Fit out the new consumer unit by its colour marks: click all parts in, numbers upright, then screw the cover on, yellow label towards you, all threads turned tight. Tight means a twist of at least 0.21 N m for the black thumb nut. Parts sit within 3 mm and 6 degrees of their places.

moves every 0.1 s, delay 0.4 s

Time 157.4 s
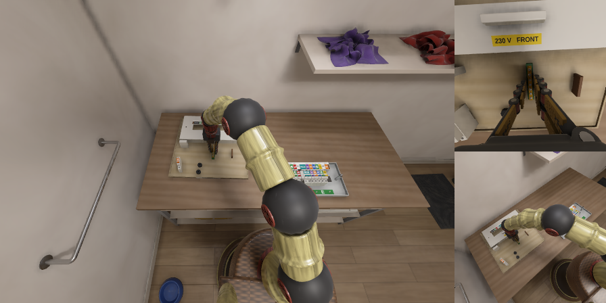C557 R480726395500600500600500497017e512584324

R501499499500500500483
hold
R501498499
hold
hold
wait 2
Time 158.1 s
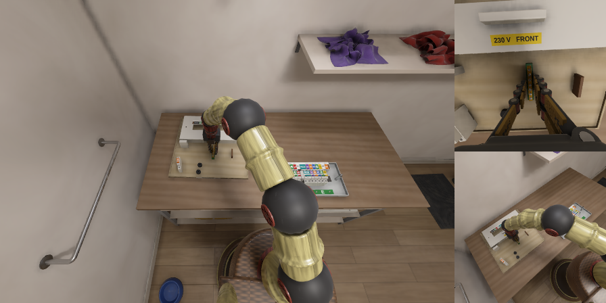C557 R480726395500600500600500497016e512584324

hold
hold
hold
hold
hold
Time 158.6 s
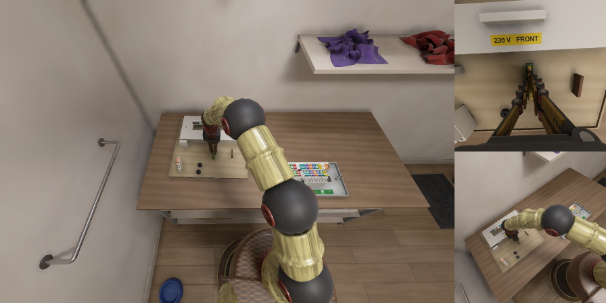C557 R480726395500600500600500497008e512584324

R507489496500502500500
R515478493500504500500
R529463488501508500500
R542453481500512500500
R554450477500515500500
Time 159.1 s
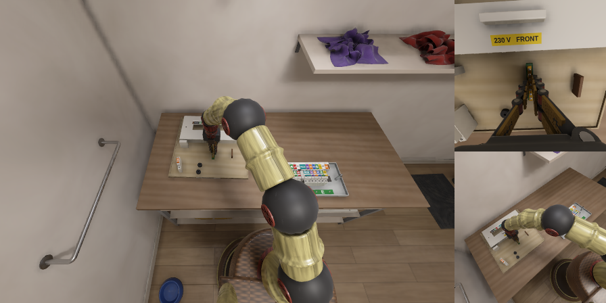C557 R480726395500600500600500497008e512584324

R560456475499517499500
R562472474499517499500
R561486474499518499500
R562495474499518499500
R563498474499518499500
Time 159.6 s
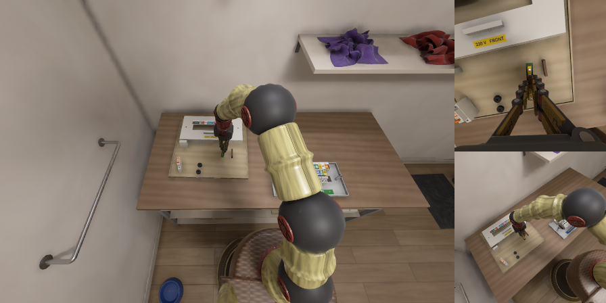C557 R499707388499600501598501478008e523566314

R563498474499518500500
R563499473499518500500
R563499473500518499500
R562499473500518499500
R562499473499518499500
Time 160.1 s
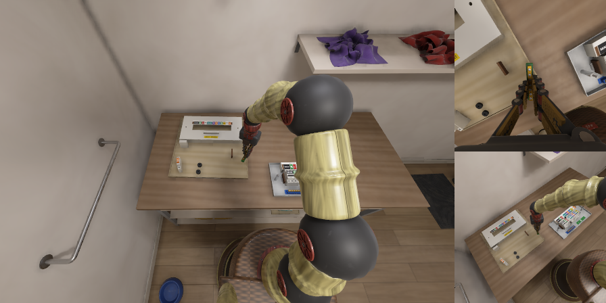C557 R530701375499600500586501449008e539554304

R563498474499518499500
R563498475500518499500
R563499474500518499500
R563499473499518499500
R562499473499518499500
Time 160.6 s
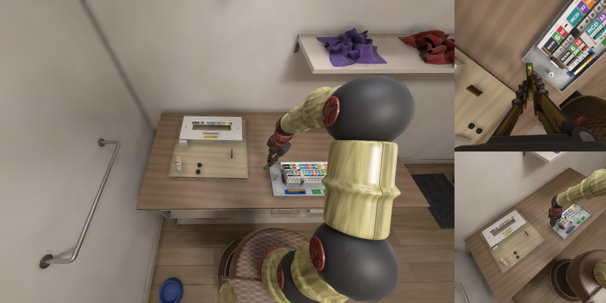C557 R561701362499600500566501425008e553550297

R562499474499518499500
R563500474499518499500
R563505474499518499500
R562514475500518498500
R556527476500517498500
